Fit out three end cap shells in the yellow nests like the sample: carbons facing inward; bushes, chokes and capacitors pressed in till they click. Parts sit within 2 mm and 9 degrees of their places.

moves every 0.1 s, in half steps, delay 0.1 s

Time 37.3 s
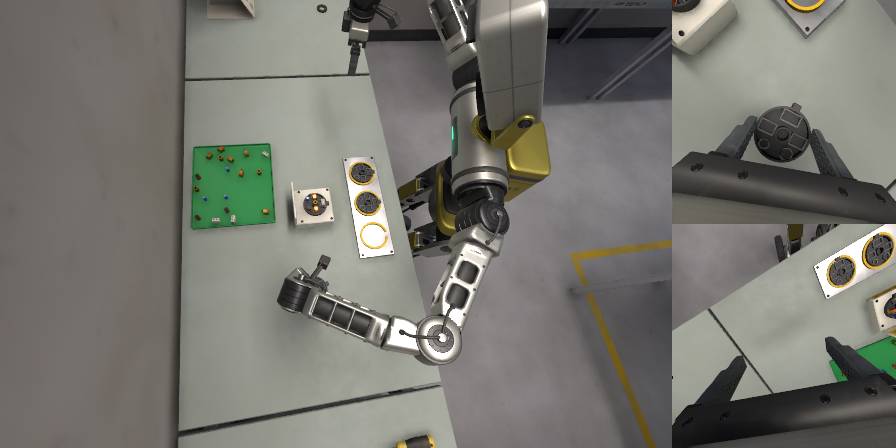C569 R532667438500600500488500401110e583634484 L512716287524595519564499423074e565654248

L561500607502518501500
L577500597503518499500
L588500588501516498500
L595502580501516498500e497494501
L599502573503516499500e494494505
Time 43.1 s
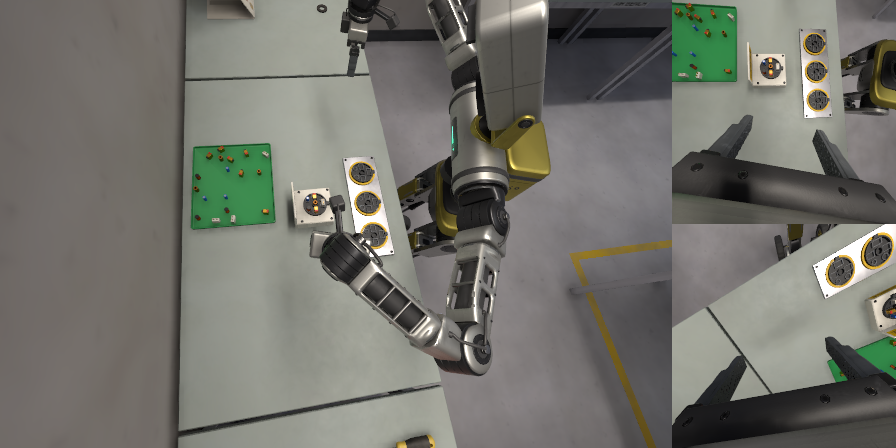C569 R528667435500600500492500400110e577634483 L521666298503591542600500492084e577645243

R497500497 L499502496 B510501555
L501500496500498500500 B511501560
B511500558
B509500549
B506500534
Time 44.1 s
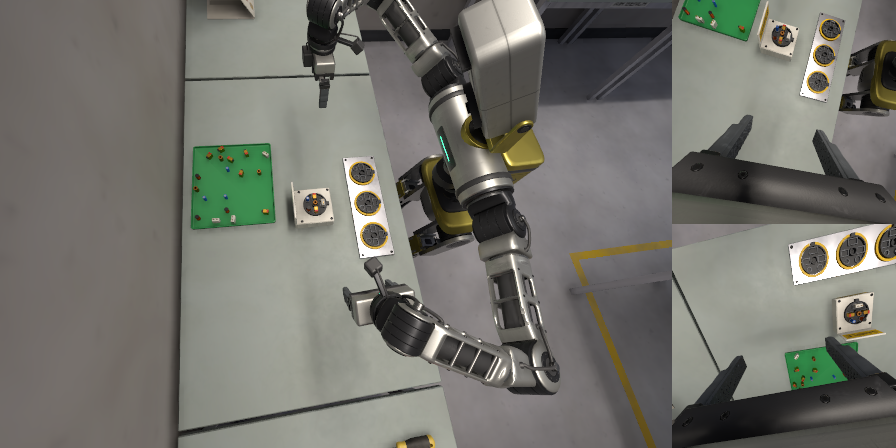C569 R507667406500600500521500402110e541634466 L539667272491591541598500522084e609645236

R501500496 L503500497 B489500556
B488499565
B487499570
R500500500 B487499571
B487499570
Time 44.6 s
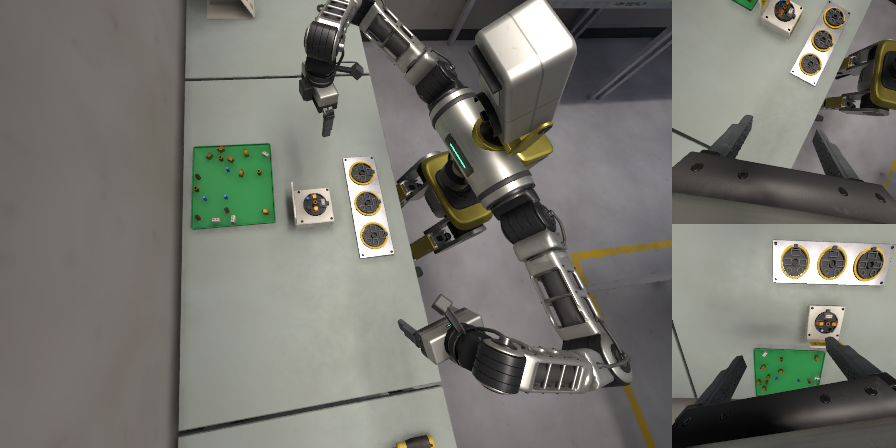C569 R507667379500600500545500411110e525634446 L572667258481591537589500545084e649646240

B487499566
B488499558
B491500548
B494500536
B496500522
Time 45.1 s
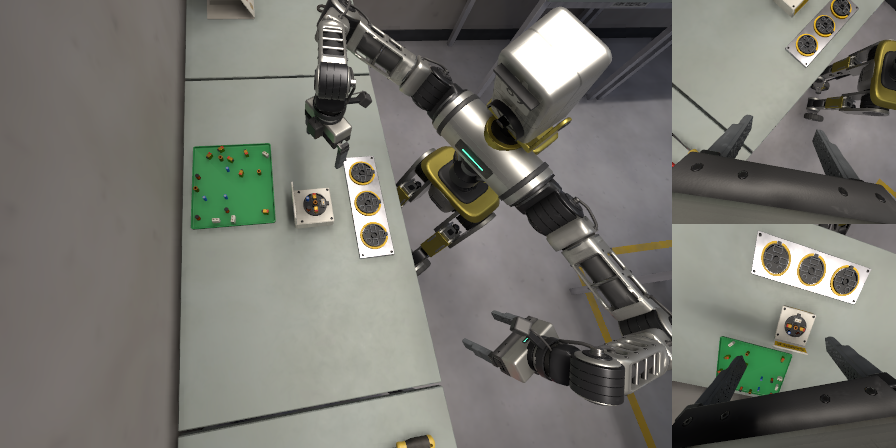C569 R512667358500600500562500422110e515634427 L601667253473591533578500563084e679646251

R497500501 L497500501
R499500504 L497500501
hold
L498500499
hold
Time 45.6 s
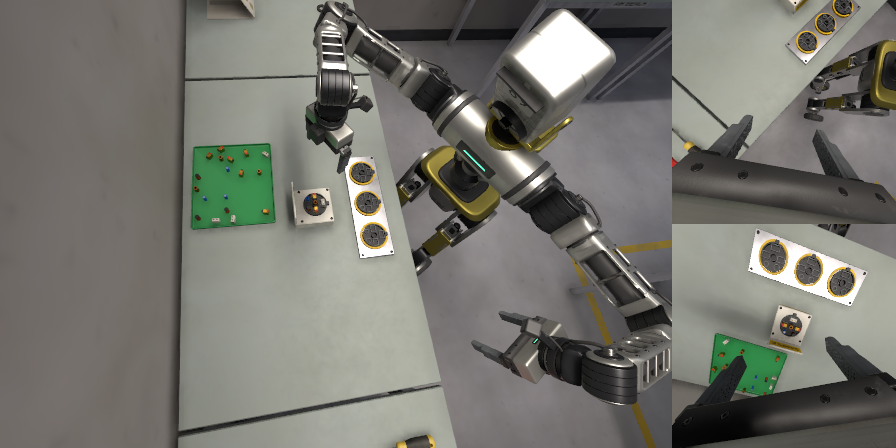C569 R513667357500600500563500423110e515634426 L602667253473591532577500564084e681645252

hold
hold
R500504500 L500504500
R500514500e500516500 L500516500e500516500
R500530500e500530500 L500530500e500532500
R500542500e500540500 L500540500e500540500
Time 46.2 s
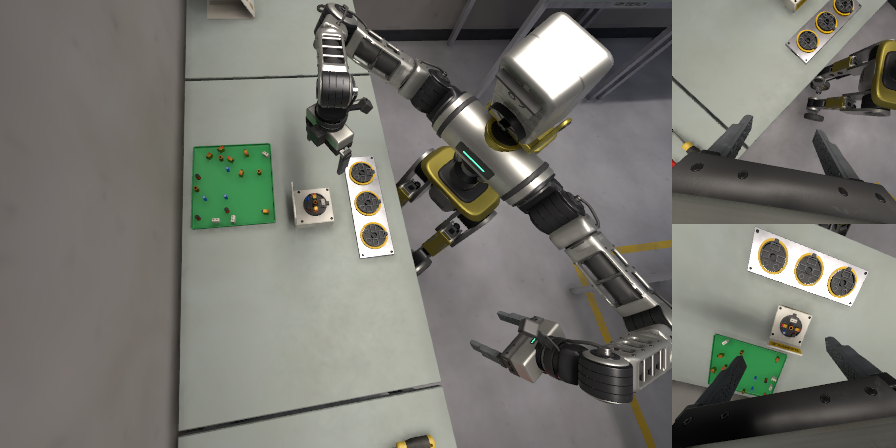C569 R513671357500600500563500423110e515637426 L602670253473591532577500564084e681649252

R500550500e499544502 L500550500e502544501
R500550500e499546502 L500550500e502544501
R500546500e500544500 L500546500e502542501
R500540500e500542500 L500540500e500542500
R500540500e500542500 L500540500e500542500
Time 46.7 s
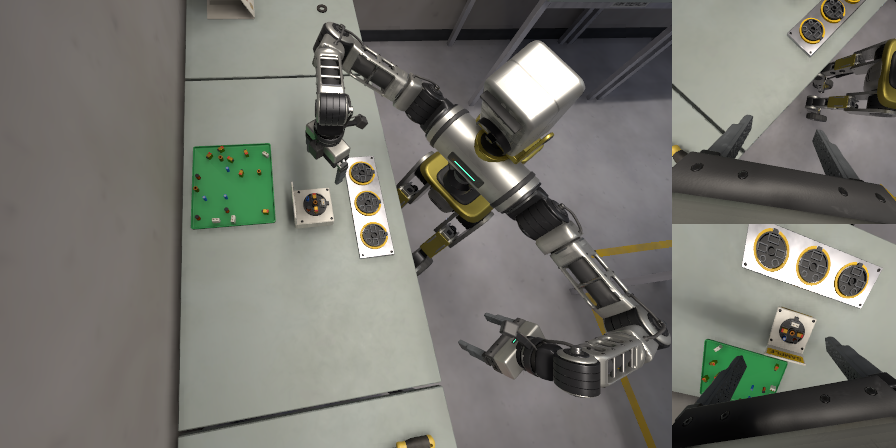C569 R513684357500600500563500423110e515650426 L602683253473591532577500564084e681661252

R500542500e500542500 L500542500e500542500
R500542500e500542500 L500542500e500542500
R500540500e500540500 L500540500e500542500
R500538500e501540498 L500538500e498540499
R500530500e501536496 L500530500e496538499
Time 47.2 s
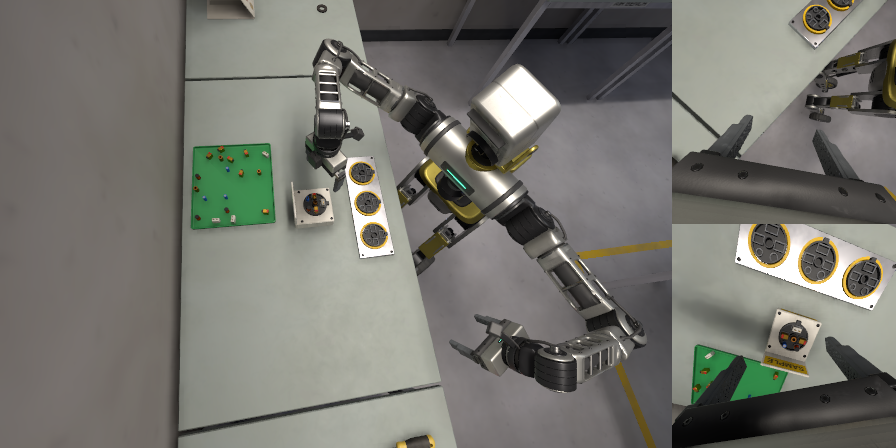C569 R513695357500600500563500423110e515661426 L602695253473591532577500564084e681673252

R500516500e501524496 L500516500e496524499
hold
R500500500
hold
hold
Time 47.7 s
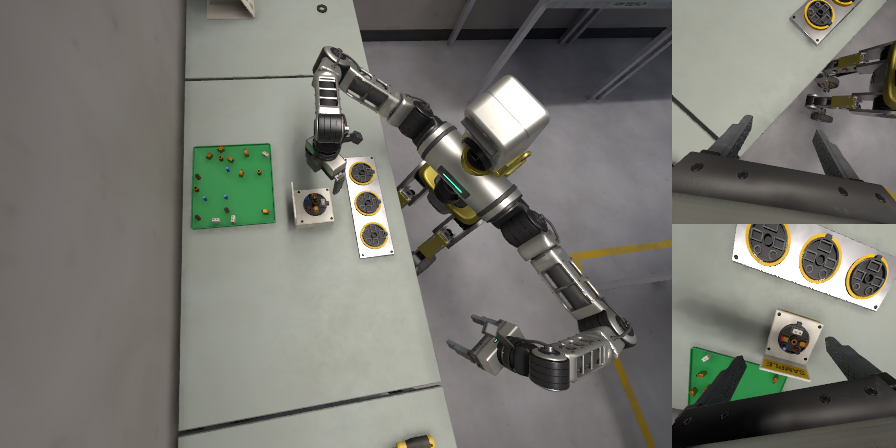C569 R513697357500600500563500423110e515664426 L602697253473591532577500564084e681676252

hold
R493500502501510498460
R484500503501524498460
R470502508503544497460
R459502510504560493460
R452500512502572492476
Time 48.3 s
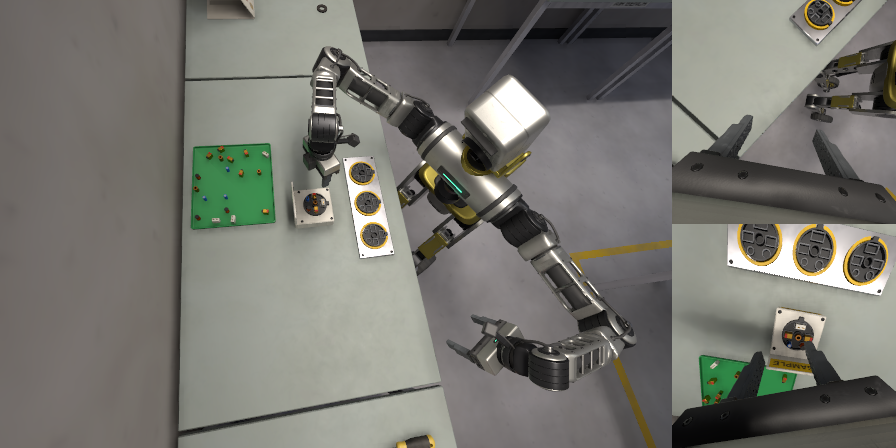C569 R508697358503600501542500409038e515665426 L602697253473591532577500564084e681676252

R448500513502580492500e503496505
R445500514500582492500
R445500514499580491500
R445502514497580491500
R446500512496582492500
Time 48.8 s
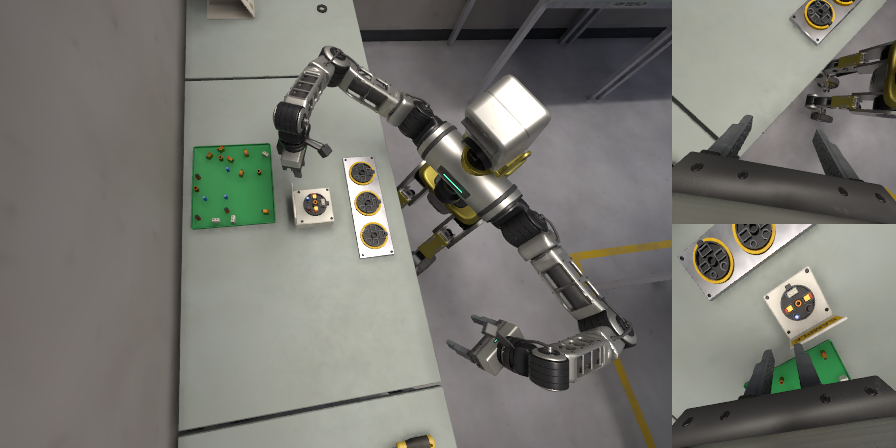C569 R493697362511599496468500405029e515665427 L602697253473591532577500564084e681676252

R446500512496582492500
R445500514494580494500e503500511
R447502515493580496500e505500516
R448500513492582498500e503502516
R446500512492582498500e504504514
